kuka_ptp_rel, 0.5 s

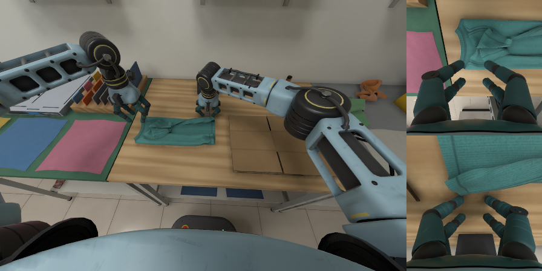R joints 88 3 -98 57 80 -74 -33, 605 6 22, 26 0 -97, 0 100 0, 34, tips 19 -25 131, 19 25 131, -19 25 131, -19 -25 131. L joints 104 60 -98 105 -82 93 -45, 466 266 121, 0 0 -100, 0 -100 0, 33, tips 19 24 131, 19 -25 131, -19 -25 131, -19 24 131. Torso joints 621. Base. Head 3 54. Camera 127 5 491, 58 3 -82, 5 -100 0

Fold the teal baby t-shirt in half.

R: PTP_REL {A1 2.50, A2 3.87, A3 -1.49, A4 9.98, A5 0.42, A6 -0.63, A7 5.55}
R: GRIP(34.3)
L: PTP_REL {A1 -0.08, A2 0.02, A3 -0.05, A4 -0.03, A5 -0.06, A6 -0.10, A7 -0.05}
L: GRIP(32.8)
